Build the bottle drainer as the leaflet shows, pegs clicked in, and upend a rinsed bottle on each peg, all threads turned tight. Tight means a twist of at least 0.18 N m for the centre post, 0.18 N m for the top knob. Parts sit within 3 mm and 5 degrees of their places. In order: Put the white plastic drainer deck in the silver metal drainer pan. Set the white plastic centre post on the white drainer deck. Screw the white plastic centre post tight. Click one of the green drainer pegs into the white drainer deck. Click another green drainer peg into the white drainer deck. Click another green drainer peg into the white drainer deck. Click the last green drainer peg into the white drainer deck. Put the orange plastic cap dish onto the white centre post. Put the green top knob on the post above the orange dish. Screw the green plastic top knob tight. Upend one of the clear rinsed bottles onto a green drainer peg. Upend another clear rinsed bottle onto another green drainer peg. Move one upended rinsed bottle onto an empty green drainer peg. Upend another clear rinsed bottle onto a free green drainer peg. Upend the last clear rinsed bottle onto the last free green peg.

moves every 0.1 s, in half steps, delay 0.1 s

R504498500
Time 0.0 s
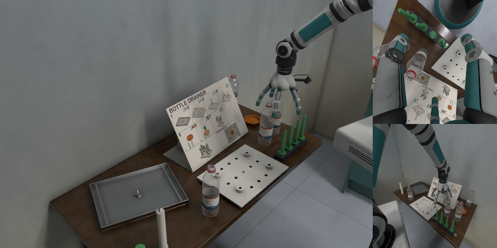C533 R593684571500600500411500454158t500410647i585472647m553573647r447573647l415472647e652556519

R499502490500504500500t500504500i496501500m498497500r502497500l504501500
R489508477500512500500t500507500i493502500m496494500r504494500l507502500
R477518456500526500500t500510500i491503500m494492500r506492500l509503500
R462526434500542500500t500510500i490503500m494492500r506492500l510503500
R455534421500552500500t500509500i490503500m494492500r506492500l510503500
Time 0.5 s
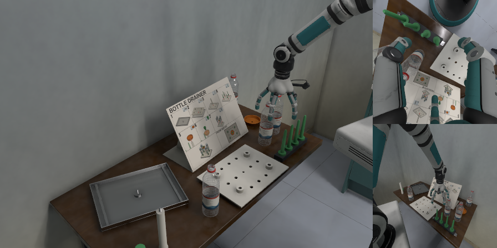C533 R589688564500600500405500467146t500419647i577475647m548565647r452565647l423475647e650557518

R450536417500558502500t500506500i490504500m494491500r506491500l510504500
R448540419500562502500t500505500i490504500m494491500r506491500l510504500
R447540422500562502500t500505500i490504500m494491500r506491500l510504500
R447542422498560500500t500507500i490503500m493491500r507491500l510503500
R447542422498558500500t500507500i489503500m493491500r507491500l511503500
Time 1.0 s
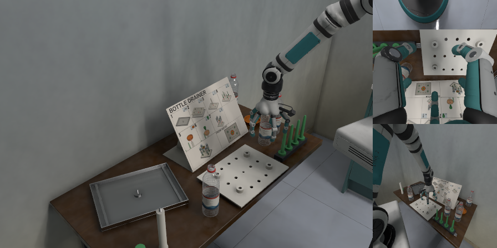C533 R574699542501600501403500523118t500429647i562480647m539553647r461553647l438480647e639560514

R447544422500558502500t500508500i489503500m493491500r507491500l511503500
R447544424500558502500t500508500i489503500m493491500r507491500l511503500
R447542424500560502500t500509500i489504500m493491500r507491500l511504500
R447542424500560502500t500509500i489504500m493491500r507491500l511504500
R447542424498558502500t500509500i489504500m493490500r507490500l511504500
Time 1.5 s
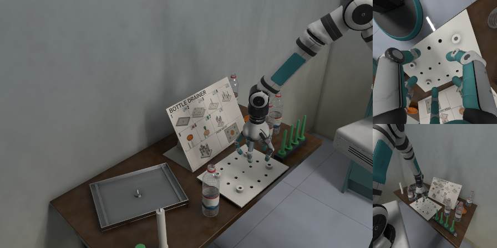C533 R558711520501600501431500572087t500442647i546485647m529540647r471540647l454485647e624569507

R449542423498554502500t500510500i489504500m493490500r507490500l511504500
R458534436500542502500t500510500i488504500m493490500r507490500l512504500
R473522457500528502500t500511500i488504500m493490500r507490500l512504500
R487510477498514502500t500511499i494502499m496495499r504495499l506502499
Rt500511499i494502499m496495499r504495499l506502499
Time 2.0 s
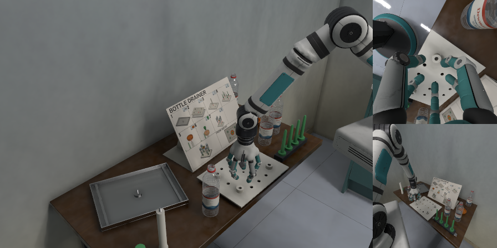C533 R547721504501600501463500593054t500458647i530490647m518526647r482526647l470490647e612579499

R502498500t500511500
Rt500506500i499500500m500499500r500499500l501500500
Rt500508497i486504494m492488494r508488494l514504494
Rt500501500i499500500m500499500r500499500l501500500
Rt500503501
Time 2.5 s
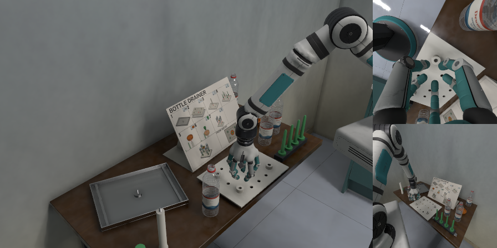C533 R547721504500600500464500593033t500471645i521493644m513518644r487518644l479493644e612580499

R504496500t500507498i493502497m495494497r505494497l507502497
Rt500500501i503499501m502503501r498503501l497499501
Rt500501500i501500501m500501501r500501501l499500501
Rt500498502i507498503m504506503r496506503l493498503
hold
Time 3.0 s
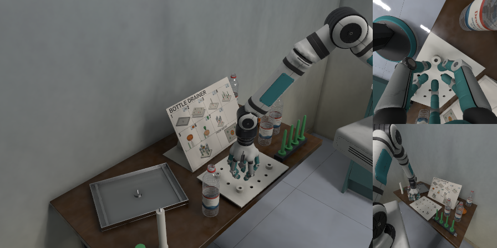C533 R547721504500600500464500593033t500473646i523493646m514519646r486519646l477493646e612579499

R504500500
R502512500
R500526500
R498542500
R496554500500502500500
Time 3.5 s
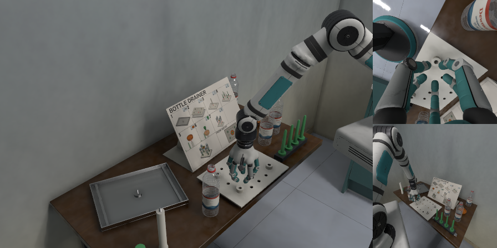C533 R546725504500600500464500593037t500473647i526492647m516522647r484522647l474492647e610582499

R500560500
R500556500
R502544500
R502528500
R502512500
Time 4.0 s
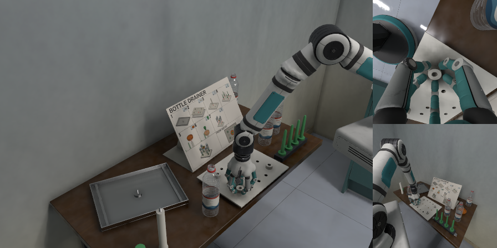C533 R546740504501600500465500594037t500473647i526492647m516522647r484522647l474492647e603592500

R502502500
Rt500499500
Rt500503500i498501500m499499500r501498500l502501500
Rt500505500i496502500m498496500r503496500l505502500
hold
Rt500505500i495501500m498496500r503496500l505501500
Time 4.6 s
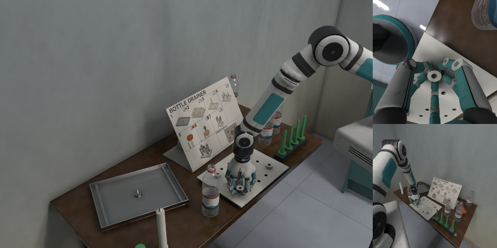C533 R545741504500600500465500594034t500476647i524492646m515521646r485520647l476492647e603593500

Ri495501500m497496500r503496500l505501500
Rt500500499i495501500r500499500l501500500
Ri499500500m497496500
Rt500507497i492503496m496494496r505493496l509503496
Rt500516493i482506489m490486490r512484489l521507489
Rt500523488i473510481m484478482r518476481l530510480
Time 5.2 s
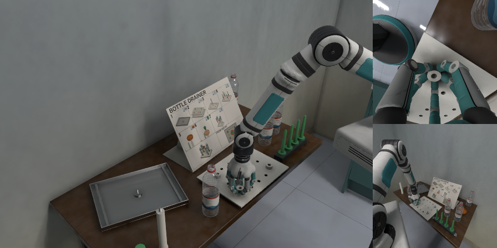C533 R545741504500600500465500594026t500478646i519493647m512516647r487517647l479493647e603593500

Rt500523487i471509480m483477480r518475480l530510479
Rr516475480
Rt500521487l529509480
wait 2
R504496500504500500500
R504492500508500499500
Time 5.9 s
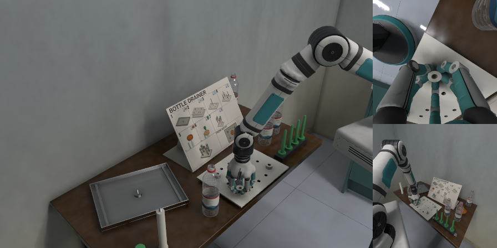C533 R546741504501600501465500593023t500481646i518495646m511515646r489517646l481494646e603593499

R502488500512500499500
R502486498512500499500
R502484498512500497500i472506481r516473480
R502480498514500496500
R502468498t500520489m484475480r517472478l530509479
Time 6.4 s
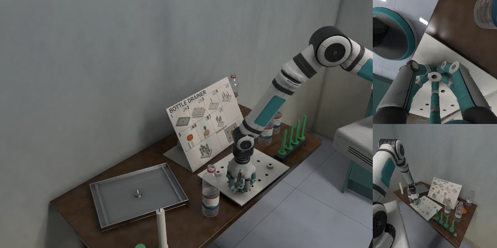C533 R546739504503600509464493593023t500482645i517496645m510516646r488518647l480494647e603593497

R502452498506500499500
R504450500506500499500t500519489i474504483r519472476l531510477
R502460500
R502476500
hold
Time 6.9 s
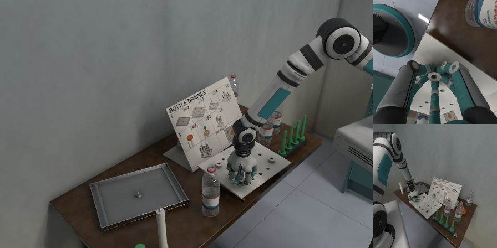C533 R546729504503599512464490593023t500482645i517496645m510516646r488518647l480494647e607586495

hold
R498482502504500498500
R497464506l531511477
R491438511504506498500
R488420516504512498500
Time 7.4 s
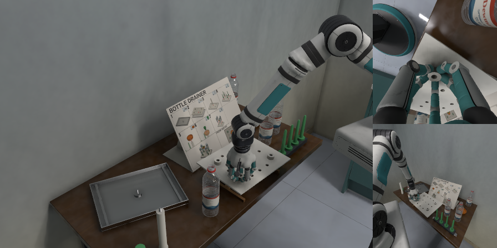C533 R545724505504599512465490593023t500482645i517496645m510516646r488518647l480494647e608584496

R484408520504518498500t499518490i474503484r518471476l531511477
R484404522504522496500
R487404526504528496500
R489406525504530496500
R493412527502532496500
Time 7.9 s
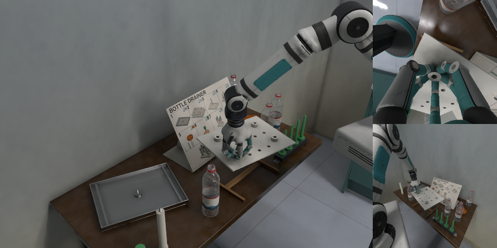C533 R540699511508599511485491598023t500482645i517496645m511516646r488518647l480494647e616575498

R497418529501534494500
R499426528501534494500t499518490i474503484r518471475l530512477
R499430528502534496500
R501430528502532496500
R500430530502528496500
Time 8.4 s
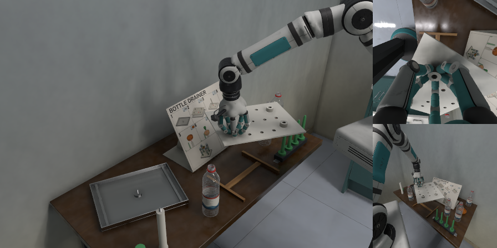C533 R539679519514599505517493598023t500482645i517496645m511516646r488518647l480495647e621571502

R501442524502518498500
R502462516
R503480506t499518490i475502485r518470475l531513476
R502490500
hold
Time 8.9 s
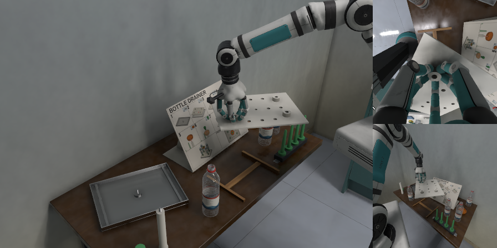C533 R538669524514599503527493596023t500481645i517495645m511516646r488518647l480495647e623569505

R504496500
R504496500502500496500
hold
B501502501
B503509504
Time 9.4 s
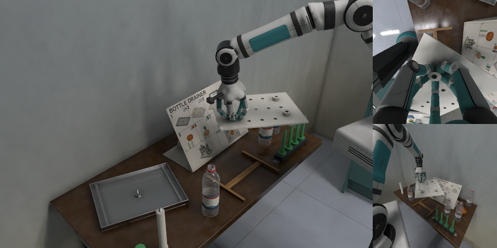C533 R538669524515599503527493596023t500481645i517495645m511516646r489518647l480495647e623569505

B505519509
Rt499518491i475502486r518470474l532513475 B508528514
B511537518
B513545521
B515552524
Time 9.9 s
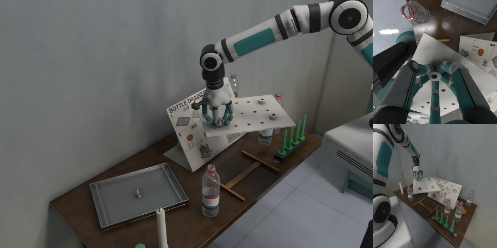C533 R522669513515599504523493597023t500481646i518495645m511516646r489517647l481495647e609570499

B516557528
B517561530
B517563530
Rt499518490i475503485m483476480r517469473 B517564531
B517564531
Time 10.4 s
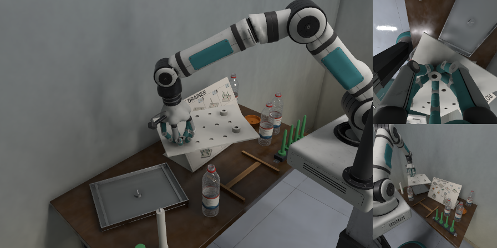C533 R486669487514599505512493599023t500481646i518495646m511516646r489517647l481495647e576569483

B517562530
B516558528
B515553526
B513547522
Rt499518490i476503486m483477480r516469473l532512474 B511539519
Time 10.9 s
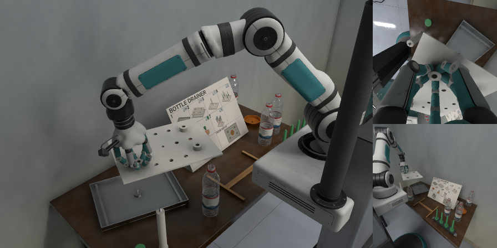C533 R454669457514599507501493600023t500481646i518495645m511516646r489517647l481495647e544569463

B509530515
B507521511
B504512506
hold
hold
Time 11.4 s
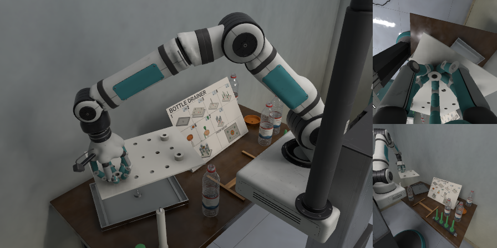C533 R442669445514599508497493600023t500481646i518495646m511516646r489517647l481495647e529569453

hold
hold
hold
R499508506
R498524518
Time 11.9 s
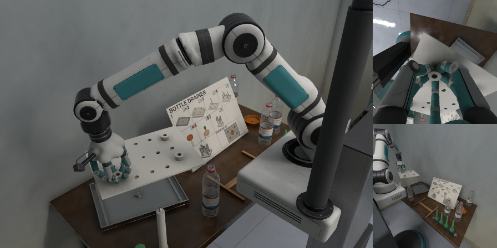C533 R442669445513599507497493600023t500481646i518495646m511516646r489517647l481495647e529569452

R494548533
R487566544
R483576548
R483580548t499517491i477503487m483477481r515469474
R485582548
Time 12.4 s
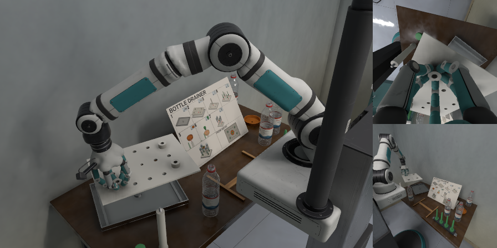C533 R438686456514599507497493600023t500481646i518495646m511516646r489517647l481495647e522576456

R486580550504498500500
R484580550
R484580550
R483580548
R483580548
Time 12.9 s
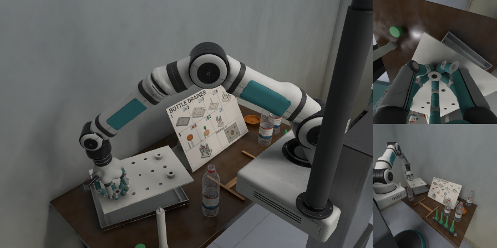C533 R433710469514599508496493600023t500481646i518495646m511516646r489517647l481495647e511590461

R485578548
R487572546
R490552533
R494530521t499517491r515468473
R499510508
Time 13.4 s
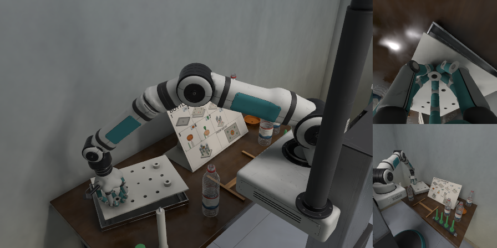C533 R428730481514599508496493600023t500481646i518495646m511516646r489517647l481495647e503607468

hold
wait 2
Rt499517491i478503488m483478481
hold
R506494499
hold
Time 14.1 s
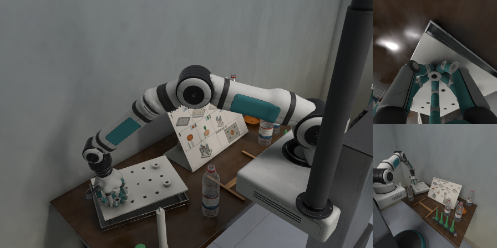C533 R428731481513599508496493600023t500481646i518495646m511516646r489517647l481494647e502609468

hold
hold
R496500496502502498500
R491504491500504500500
R493512491500504502500
R495516495
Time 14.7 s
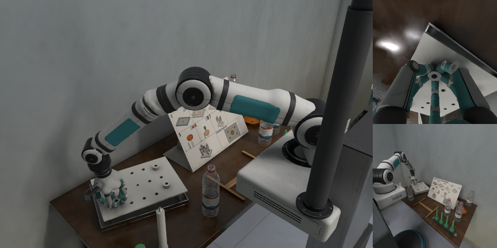C533 R427732480513599507497494600023t500481646i518495646m511516646r489517647l481494647e502611468

R500518496
R504520498504502498500
R504518500
R504518500
R504520500
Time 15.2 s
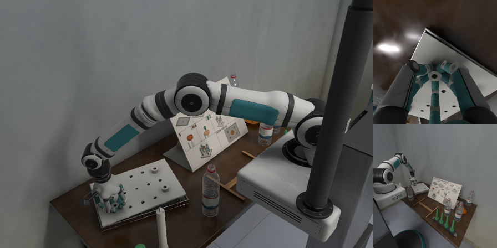C533 R426737480512599507499493600023t500481646i518494646m511515646r489517646l481494646e501615468

Rt500521487i472509480m483476480r517475480l529509479
hold
hold
R506510501502500500500
R506502501
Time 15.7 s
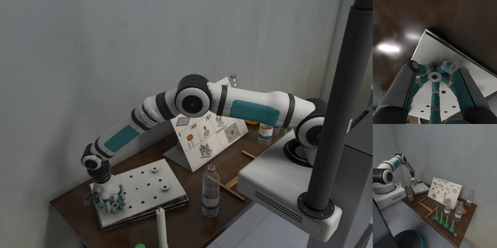C533 R426737479513599507499493600023t500482645i518496645m511516646r489518646l481495646e500616468

R504490502
R504478502
R504472502
R502474504
Ri473506482r518473478
